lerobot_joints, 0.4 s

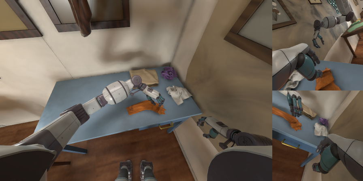R joints -32 17 38 139 45 -73 -13, 270 -445 902, 0 1 -100, 100 3 0, 46, tips 21 25 153, 30 91 155, 6 91 155. L joints 46 21 -61 88 106 -67 -75, 471 -169 892, -23 -42 -88, 40 78 -48, 26, tips 22 -35 153, 30 -81 154, 6 -81 154. Torso joints 568. Base. Head 0 52. Camera 103 0 1541, 61 0 -79, 0 -100 0
{"right_j1.pos": -32.3, "right_j2.pos": 16.5, "right_j3.pos": 38.3, "right_j4.pos": 138.5, "right_j5.pos": 44.8, "right_j6.pos": -72.8, "right_j7.pos": -12.6, "right_grip.pos": 39, "right_thumb_x.pos": 20.8, "right_thumb_y.pos": 24.9, "right_thumb_z.pos": 153.1, "right_index_x.pos": 30.1, "right_index_y.pos": 91.1, "right_index_z.pos": 154.7, "right_middle_x.pos": 5.7, "right_middle_y.pos": 91.3, "right_middle_z.pos": 154.5, "left_j1.pos": 46.4, "left_j2.pos": 20.5, "left_j3.pos": -61.4, "left_j4.pos": 88.4, "left_j5.pos": 105.7, "left_j6.pos": -67.0, "left_j7.pos": -74.9, "left_grip.pos": 22, "left_thumb_x.pos": 21.6, "left_thumb_y.pos": -34.6, "left_thumb_z.pos": 153.4, "left_index_x.pos": 30.1, "left_index_y.pos": -81.2, "left_index_z.pos": 154.5, "left_middle_x.pos": 5.9, "left_middle_y.pos": -81.2, "left_middle_z.pos": 154.3, "t1.pos": 568.1, "forward.pos": 0.0, "left.pos": 0.0, "turn_left.pos": 0.0, "pan.pos": 0.1, "tilt.pos": 52.1}

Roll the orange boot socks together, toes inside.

{"right_j1.pos": -32.3, "right_j2.pos": 16.5, "right_j3.pos": 38.3, "right_j4.pos": 138.5, "right_j5.pos": 44.8, "right_j6.pos": -72.8, "right_j7.pos": -12.6, "right_grip.pos": 39, "right_thumb_x.pos": 21.0, "right_thumb_y.pos": 25.4, "right_thumb_z.pos": 153.2, "right_index_x.pos": 30.0, "right_index_y.pos": 91.3, "right_index_z.pos": 154.8, "right_middle_x.pos": 5.6, "right_middle_y.pos": 91.0, "right_middle_z.pos": 154.6, "left_j1.pos": 53.1, "left_j2.pos": 20.4, "left_j3.pos": -68.9, "left_j4.pos": 93.9, "left_j5.pos": 93.4, "left_j6.pos": -65.5, "left_j7.pos": -61.1, "left_grip.pos": 22, "left_thumb_x.pos": 21.5, "left_thumb_y.pos": -34.8, "left_thumb_z.pos": 153.4, "left_index_x.pos": 30.1, "left_index_y.pos": -81.1, "left_index_z.pos": 154.5, "left_middle_x.pos": 5.8, "left_middle_y.pos": -81.7, "left_middle_z.pos": 154.3, "t1.pos": 568.5, "forward.pos": 0.1, "left.pos": 0.0, "turn_left.pos": 0.0, "pan.pos": 0.2, "tilt.pos": 52.1}
